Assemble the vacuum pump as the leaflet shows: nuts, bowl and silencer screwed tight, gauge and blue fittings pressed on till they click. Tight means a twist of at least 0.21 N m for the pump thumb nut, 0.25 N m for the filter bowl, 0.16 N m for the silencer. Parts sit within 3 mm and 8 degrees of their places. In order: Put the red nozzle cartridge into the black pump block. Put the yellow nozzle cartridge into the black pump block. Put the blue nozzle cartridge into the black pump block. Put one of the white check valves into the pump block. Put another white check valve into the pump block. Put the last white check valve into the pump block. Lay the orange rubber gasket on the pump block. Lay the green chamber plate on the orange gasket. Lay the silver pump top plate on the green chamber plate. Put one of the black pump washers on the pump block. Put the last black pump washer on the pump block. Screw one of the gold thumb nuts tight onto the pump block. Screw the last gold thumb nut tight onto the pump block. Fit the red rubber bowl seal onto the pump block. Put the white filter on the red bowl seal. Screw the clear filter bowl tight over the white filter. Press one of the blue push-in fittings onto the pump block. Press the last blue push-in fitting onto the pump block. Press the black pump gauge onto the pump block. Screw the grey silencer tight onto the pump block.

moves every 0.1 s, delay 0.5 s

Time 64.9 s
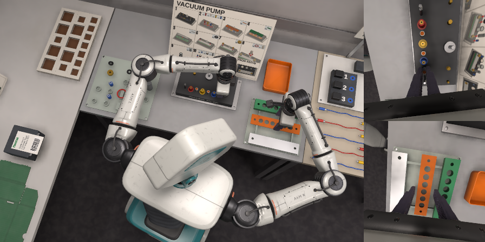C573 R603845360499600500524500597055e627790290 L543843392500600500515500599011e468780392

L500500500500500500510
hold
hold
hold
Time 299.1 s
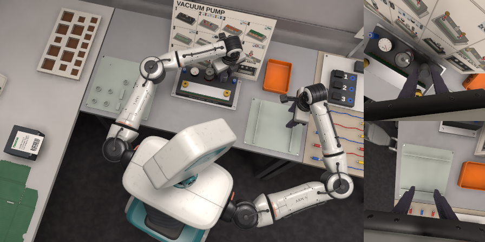C573 R611827358500600500524500597056e627777287 L548839410500600500583500556035e476779389

L500500500500448500500
L500500500500448500500
L500500500500448500500
L500500500500448500500e500495499
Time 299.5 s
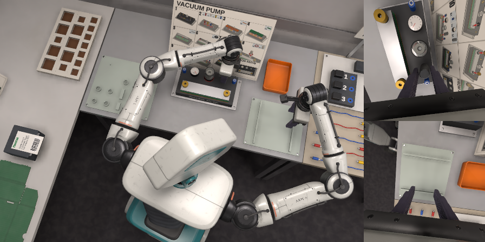C573 R611827358500600500524500597056e627777287 L548838410500600500507500600035e476777389

L500500500500448500500
L500499500500448500500
L500500500500452500500
L500501500500470500500
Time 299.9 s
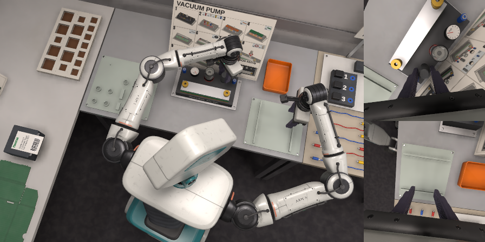C573 R611827358500600500524500597056e627777287 L548838410500600500442500581035e476776389

hold
hold
L500500500500500500465
hold
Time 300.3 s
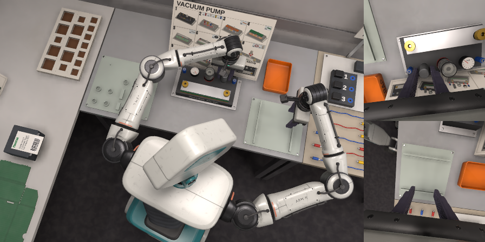C573 R611827358500600500524500597056e627777287 L548838410500600500401500515035e476775388

hold
hold
hold
hold
hold
